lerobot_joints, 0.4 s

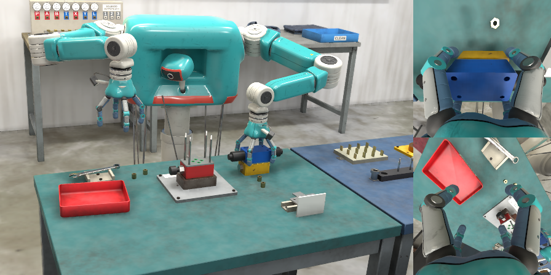R joints 77 56 -59 93 -89 100 132, 495 -253 220, -1 -1 -100, -18 98 0, 103, tips 0 -58 123, 58 0 123, 0 58 123, -58 0 123. L joints 65 52 -75 114 -105 82 40, 389 196 52, -1 1 -100, 82 -57 -1, 104, tips 0 58 123, 59 0 123, 0 -59 123, -59 0 123. Torso joints 471. Base. Camera 1971 -357 707, -92 22 -34, 22 97 5
{"right_j1.pos": 76.9, "right_j2.pos": 56.0, "right_j3.pos": -58.8, "right_j4.pos": 92.8, "right_j5.pos": -89.2, "right_j6.pos": 99.6, "right_j7.pos": 132.2, "right_grip.pos": 82, "right_thumb_x.pos": 0.0, "right_thumb_y.pos": -58.0, "right_thumb_z.pos": 123.3, "right_index_x.pos": 57.8, "right_index_y.pos": 0.0, "right_index_z.pos": 123.5, "right_middle_x.pos": 0.0, "right_middle_y.pos": 58.4, "right_middle_z.pos": 123.0, "right_ring_x.pos": -57.9, "right_ring_y.pos": 0.0, "right_ring_z.pos": 123.4, "left_j1.pos": 64.9, "left_j2.pos": 52.4, "left_j3.pos": -75.1, "left_j4.pos": 114.3, "left_j5.pos": -104.9, "left_j6.pos": 81.6, "left_j7.pos": 40.2, "left_grip.pos": 82, "left_thumb_x.pos": 0.0, "left_thumb_y.pos": 58.2, "left_thumb_z.pos": 122.8, "left_index_x.pos": 58.8, "left_index_y.pos": 0.0, "left_index_z.pos": 123.1, "left_middle_x.pos": 0.0, "left_middle_y.pos": -58.8, "left_middle_z.pos": 123.2, "left_ring_x.pos": -58.8, "left_ring_y.pos": 0.0, "left_ring_z.pos": 123.1, "t1.pos": 470.6, "forward.pos": 0.0, "left.pos": 0.0, "turn_left.pos": 0.0}

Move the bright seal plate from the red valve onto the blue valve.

{"right_j1.pos": 76.9, "right_j2.pos": 56.0, "right_j3.pos": -58.8, "right_j4.pos": 92.8, "right_j5.pos": -89.2, "right_j6.pos": 99.6, "right_j7.pos": 132.2, "right_grip.pos": 82, "right_thumb_x.pos": 0.0, "right_thumb_y.pos": -58.2, "right_thumb_z.pos": 123.3, "right_index_x.pos": 58.0, "right_index_y.pos": 0.0, "right_index_z.pos": 123.2, "right_middle_x.pos": 0.0, "right_middle_y.pos": 59.0, "right_middle_z.pos": 123.4, "right_ring_x.pos": -58.2, "right_ring_y.pos": 0.0, "right_ring_z.pos": 123.4, "left_j1.pos": 73.5, "left_j2.pos": 56.4, "left_j3.pos": -68.0, "left_j4.pos": 117.6, "left_j5.pos": -92.5, "left_j6.pos": 89.5, "left_j7.pos": 40.7, "left_grip.pos": 64, "left_thumb_x.pos": 0.0, "left_thumb_y.pos": 47.2, "left_thumb_z.pos": 122.8, "left_index_x.pos": 46.7, "left_index_y.pos": 0.0, "left_index_z.pos": 123.1, "left_middle_x.pos": 0.0, "left_middle_y.pos": -46.8, "left_middle_z.pos": 123.2, "left_ring_x.pos": -46.8, "left_ring_y.pos": 0.0, "left_ring_z.pos": 123.1, "t1.pos": 470.7, "forward.pos": 0.0, "left.pos": 0.0, "turn_left.pos": 0.0}
